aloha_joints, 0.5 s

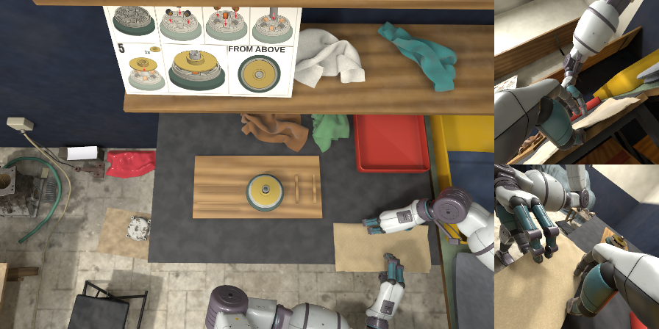R joints 94 40 -85 96 106 -63 -63, 644 -43 28, -1 0 -100, -33 94 1, 55, tips 21 21 153, 30 95 154, 5 96 154. L joints 57 29 -93 124 -59 -91 87, 519 -71 28, 78 -5 -62, -62 4 -79, 38, tips 22 -30 153, 30 -86 155, 6 -90 154. Torso joints 452. Base. Camera 458 383 1209, 25 5 -97, 19 -98 0
[1.003, 0.500, -1.622, 2.163, -1.027, -1.590, 1.513, 0.32, 0.022, -0.030, 0.153, 0.030, -0.086, 0.155, 0.006, -0.090, 0.154, 1.648, 0.696, -1.481, 1.672, 1.847, -1.096, -1.098, 0.46, 0.021, 0.021, 0.153, 0.030, 0.095, 0.154, 0.005, 0.096, 0.154, 0.452, 0.000, 0.000, 0.000]

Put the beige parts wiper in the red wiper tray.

[0.993, 0.500, -1.627, 2.158, -1.039, -1.590, 1.519, 0.22, 0.022, -0.035, 0.153, 0.030, -0.079, 0.155, 0.006, -0.082, 0.154, 1.648, 0.696, -1.481, 1.672, 1.847, -1.096, -1.098, 0.45, 0.021, 0.021, 0.153, 0.030, 0.095, 0.154, 0.005, 0.096, 0.154, 0.452, 0.000, 0.000, 0.000]
